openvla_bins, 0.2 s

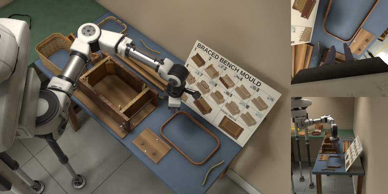R 116 45 1288, 0 55 83, -8 83 -55, 26. Base. Camera 1264, -1 -54 -84

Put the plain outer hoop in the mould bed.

169 134 131 130 154 167 59 128 128 128
